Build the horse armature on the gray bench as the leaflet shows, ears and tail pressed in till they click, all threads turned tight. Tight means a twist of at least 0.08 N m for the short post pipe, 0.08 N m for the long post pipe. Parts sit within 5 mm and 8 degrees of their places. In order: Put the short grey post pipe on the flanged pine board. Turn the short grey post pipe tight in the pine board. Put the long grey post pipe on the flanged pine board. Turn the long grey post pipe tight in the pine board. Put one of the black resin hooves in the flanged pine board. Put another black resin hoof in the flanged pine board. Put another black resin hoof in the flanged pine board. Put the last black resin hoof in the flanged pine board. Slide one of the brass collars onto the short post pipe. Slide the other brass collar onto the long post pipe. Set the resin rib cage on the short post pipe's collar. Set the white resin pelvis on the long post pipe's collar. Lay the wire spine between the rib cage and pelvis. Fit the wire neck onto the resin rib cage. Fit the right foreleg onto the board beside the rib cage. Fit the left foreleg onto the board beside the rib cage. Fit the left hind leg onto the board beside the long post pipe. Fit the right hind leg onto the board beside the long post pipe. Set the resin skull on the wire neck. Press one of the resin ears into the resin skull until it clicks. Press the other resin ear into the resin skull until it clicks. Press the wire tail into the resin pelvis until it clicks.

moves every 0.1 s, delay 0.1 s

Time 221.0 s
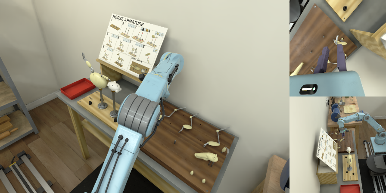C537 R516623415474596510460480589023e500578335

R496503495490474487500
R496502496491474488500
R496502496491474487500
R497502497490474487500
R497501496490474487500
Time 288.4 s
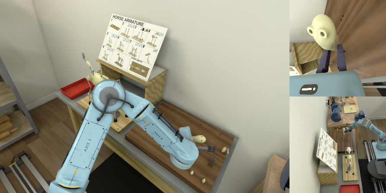C537 R559654373539559571523568431019e477580356

R457477534500500499500e444482496
R456477535e444485494
R457477534e447486490
R457477533e449488486
R457477533e452491485
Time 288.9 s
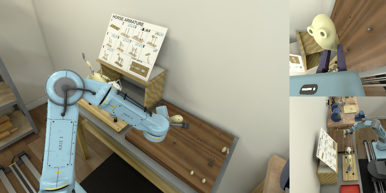C537 R534642390540559571523568430019e447571352

R458478533500500499500
R456477534
R455477534e460497483
R456477533e463500486
R455476535e465502488
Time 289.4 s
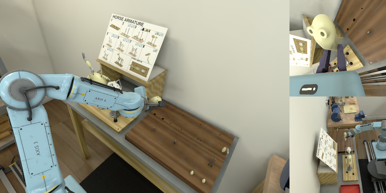C537 R507628409540559570524568430019e419567340

R456477533e467505491
R457477533e467510496
R455477534500500499500e465515501
R455477534e465520506
R455477535e466523510
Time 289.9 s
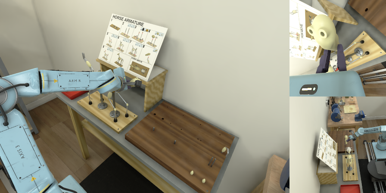C537 R483615426541558570524567430019e401574338

R455478535e470524512
R455477534e475524512
R455477534e480523513
R457478533e485521514
R456478534
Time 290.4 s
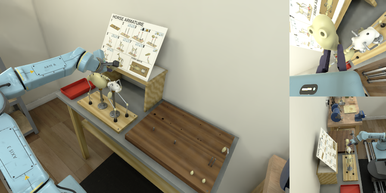C537 R458602444541558570524567430019e388586344

R456478534
R457478534500500499500
R457478533
R458479532
R464482528
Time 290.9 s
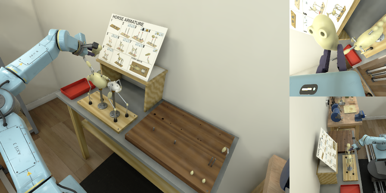C537 R434590461542557570525567430019e389594355

R470485524
R473486521
R476490518
R480495516
R482499514
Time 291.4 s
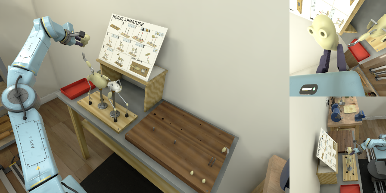C537 R419583472542557570525568431019e401597367

R485508512500499501500
R486518510
R488530509500499501500
R491537506500499501500
R495534503
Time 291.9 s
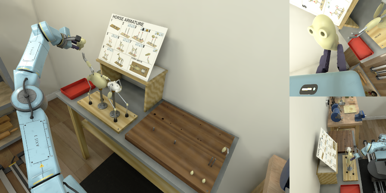C537 R412595477540558571524568431019e396604368

R498526501501500500500
R499516500
hold
hold
R501500500
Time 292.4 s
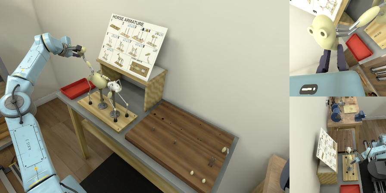C537 R411603477540557572524569431019e390607366

hold
R499497500
R497493499
R495489497
R493487497
R493487497
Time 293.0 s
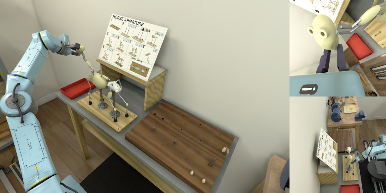C537 R409599476540557571524569431019e392605366

R494487498
R494488497
R495490498
R496493498
hold
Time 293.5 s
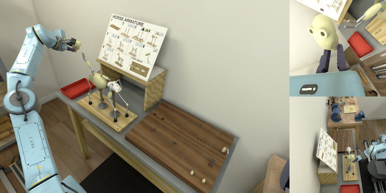C537 R407593475540557571524569431019e395603367

hold
hold
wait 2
R501500499 B500501500
R502500498 B500502500
R502499498 B500504500
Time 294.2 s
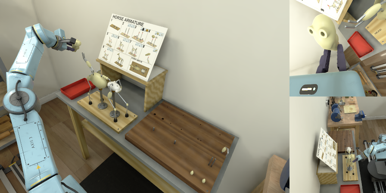C537 R407593474540557571524569431019e394603367

R504499497 B500505500
R505500496 B500506500
R506500495 B500507500
R506499494 B500509500
R507499494 B500510500
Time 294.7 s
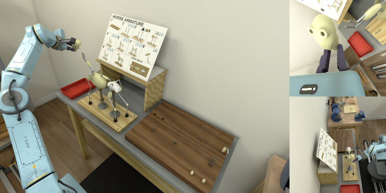C537 R407593474540557572524569431019e390602366

R508499493 B500511500
R509500492 B500512500
R509500492 B500512500
R510500491 B500513500
R511499491 B500514500
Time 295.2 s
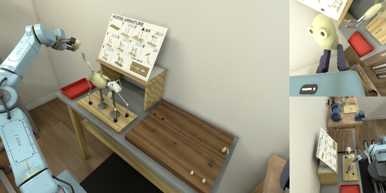C537 R407593474540558571524568431019e379600365

R511499490 B500515500
R512500490 B500516500
R512500490 B500515500
R513499489 B500516500
R512499489 B500517500
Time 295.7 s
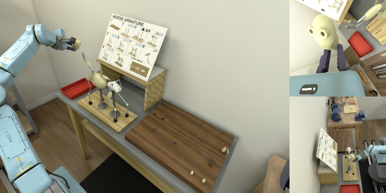C537 R407593474540558571524568431019e372598365

R512499489 B500517500
R513499489 B500517500
R513499489 B500516500
R513500489 B500517500
R513500489 B500517501
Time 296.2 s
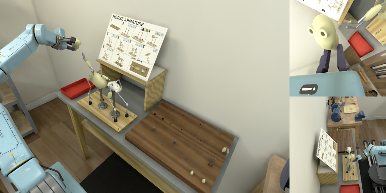C537 R407593474540558571524568431019e361594367

R513499489 B499517500
R511499490 B499516500
R511499490 B501515500
R512500491 B501515500
R512500490 B499514500
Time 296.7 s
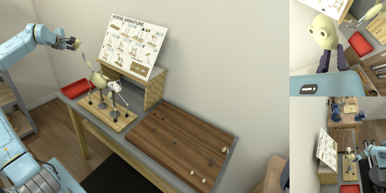C537 R407593475540558571524568431019e356592368

R510499490 B499514500
R510499491 B500513500
R510500493500500500500 B500513500
R508500492 B500511500
R509499493 B500510500
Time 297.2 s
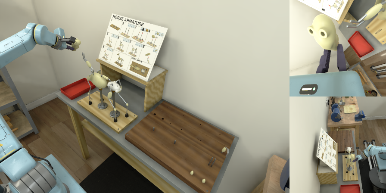C537 R407593474540558571524568431019e350589369

R507500494 B500509500
R506500494 B500509500
R505500496 B500508500
R505499496 B500506500
R504500497 B500504500
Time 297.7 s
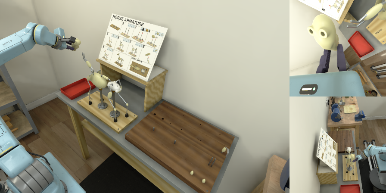C537 R407593474540558571524568431019e346587371

R503500497 B500503500
B500503500
R501499499
hold
hold
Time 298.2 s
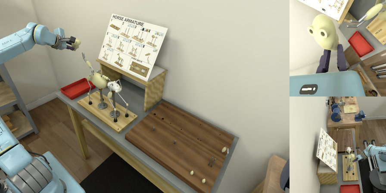C537 R406593474540558571524568431019e345586371

R501502502495507507500
R502505504489514514500
R505506506486518517500
R505505505486520518500
R504505504486520519500
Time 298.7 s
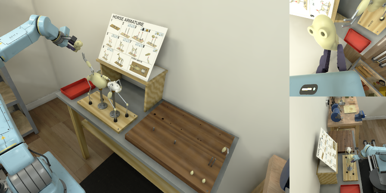C537 R408595476539579548490555417019e358586383

R503507504486518518500
R502509502490513512500
R501513501495507507500
R499510500498503503500
R500504500
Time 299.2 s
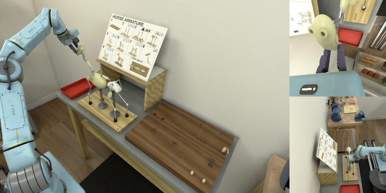C537 R409599478531591527464537414019e371587393

hold
hold
hold
R498501501500499500500
R497503501
